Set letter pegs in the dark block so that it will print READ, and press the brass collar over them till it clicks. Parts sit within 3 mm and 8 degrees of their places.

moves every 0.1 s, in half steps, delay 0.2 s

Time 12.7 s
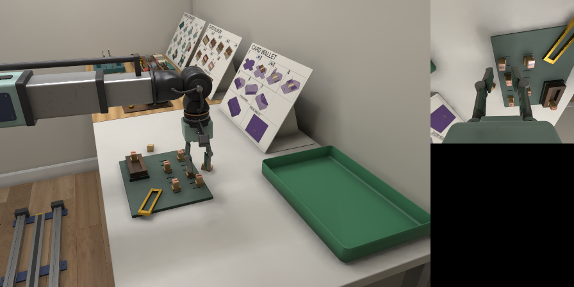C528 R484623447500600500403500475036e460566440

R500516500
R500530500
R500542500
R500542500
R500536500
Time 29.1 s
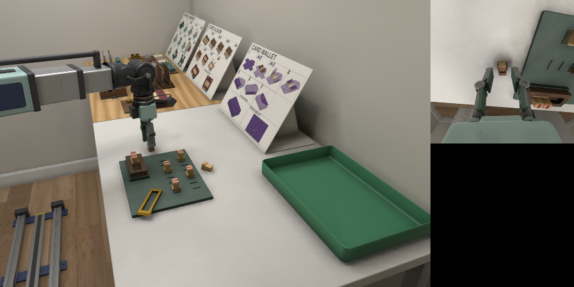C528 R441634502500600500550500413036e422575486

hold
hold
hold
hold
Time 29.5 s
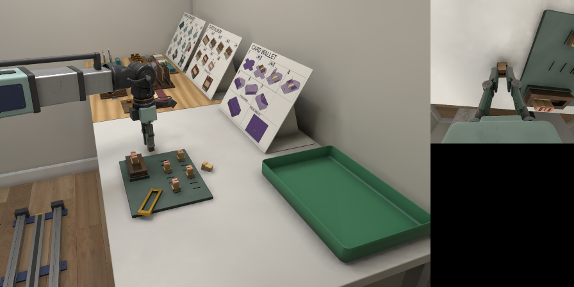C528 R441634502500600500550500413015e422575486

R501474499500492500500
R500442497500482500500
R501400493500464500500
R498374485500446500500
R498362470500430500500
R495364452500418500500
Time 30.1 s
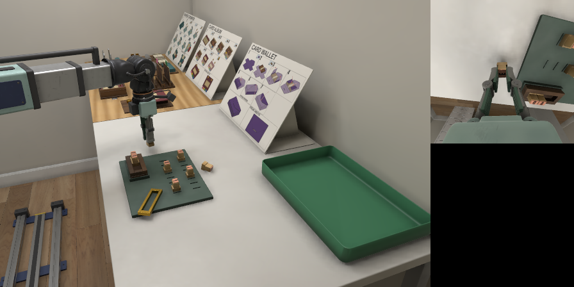C528 R441625501500600500560500420015e421565485

R493384422500410500500
R491412393500404500500
R488452369500402500500
R486488359500404500500
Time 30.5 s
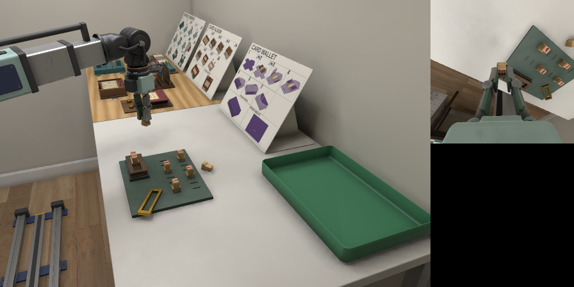C528 R440604493500600501588500453015e420549476

R490534367499408499500
R490570384499414499500
R494598418499428499500
R495610449497442500500
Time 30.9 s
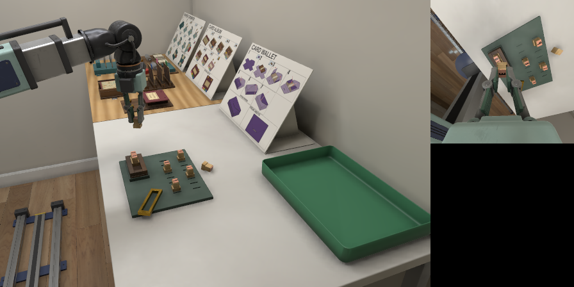C528 R439603472500600501600500503015e417551457

R496600475499464499500
R500580489
R498548496500492500500
R499524499
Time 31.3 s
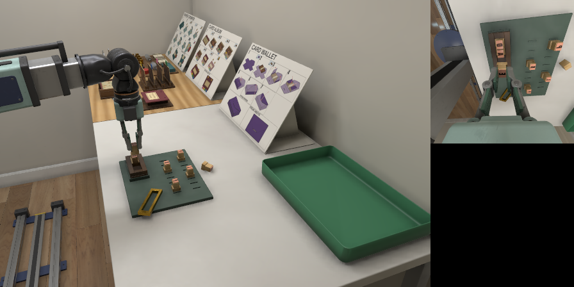C528 R438619464500600500595500532015e416564452

hold
R500502500
hold
hold
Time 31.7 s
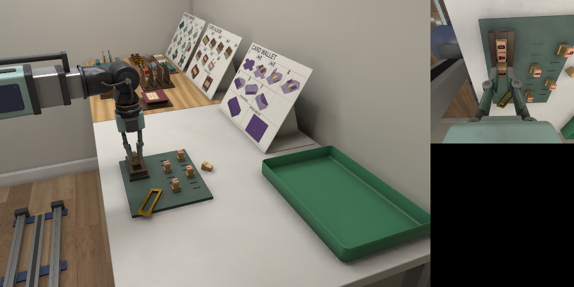C528 R438624463500600501594500534015e416566452

R500502503
R499506504500502500500
R499508507
R499512504
R500514503
R499516501
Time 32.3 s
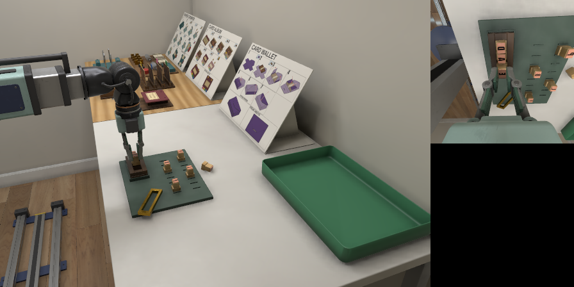C528 R438625464500600500594500534015e416567452

R499516501
R499514504
R499514504
R500510503
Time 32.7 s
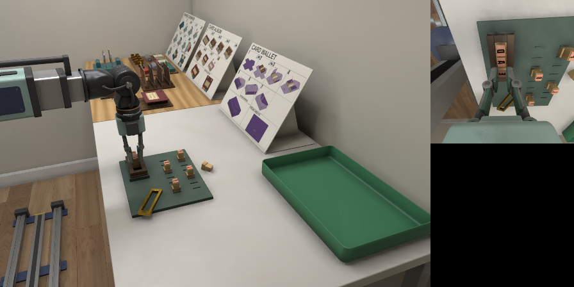C528 R438627464500600500594500534015e416569452

hold
hold
R500502500500500500513
hold
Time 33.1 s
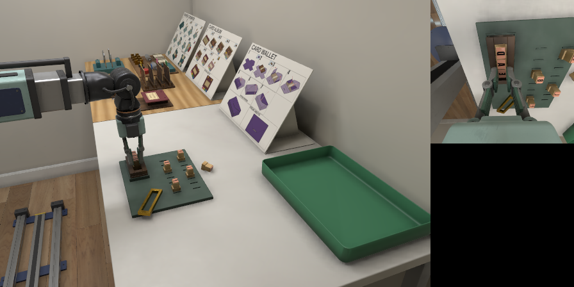C528 R438628465500600500594500534015e416570453

hold
hold
hold
hold
R500498500
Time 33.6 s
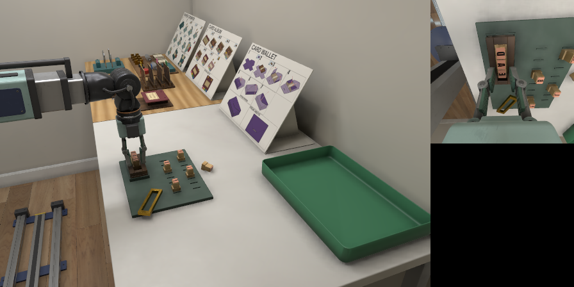C528 R438629465500600500594500534028e416570453

R501480501
R508460500501496501514
R538454503503488508500
R572460505506476514500
R609474506512462522500
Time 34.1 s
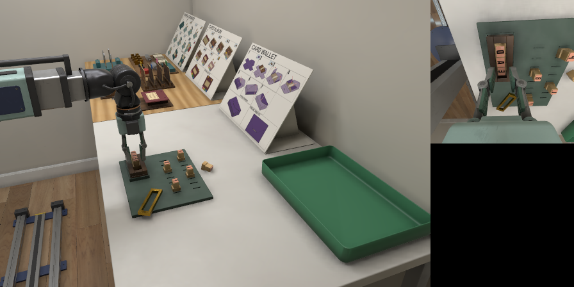C528 R439624465499600501593501536031e418566453

R632484508519452529500
R646492508525444532500
R652498507532440533500
R652502507536438531500
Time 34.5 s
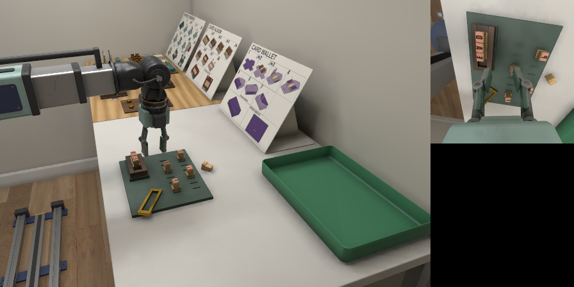C528 R458621466484598507582509556042e444564453

R649506507539440528500
R640516508539448523500
R625528507535456519500
R591540505526470513500
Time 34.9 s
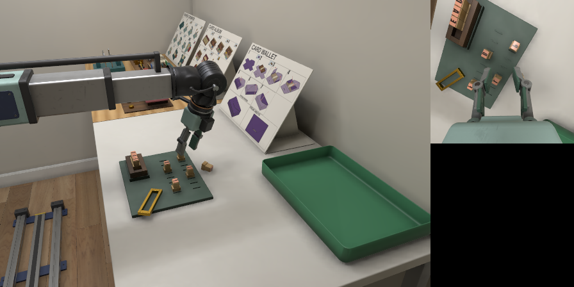C528 R481621468464592518558507581042e478569450

R557546504517480508500
R528534502510490504500
R511520500
hold
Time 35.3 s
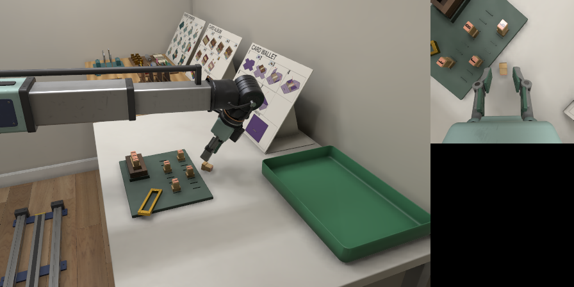C528 R493628469455587523545500589042e494577449

hold
hold
R500516500
R500532500
R500542500
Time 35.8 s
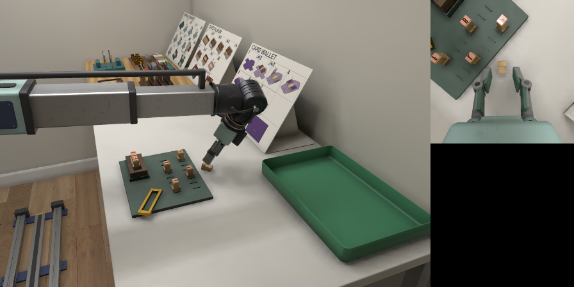C528 R493629468455586523545499589042e495578449

R500542500
R500536500
R500526500500500500467
R500516500
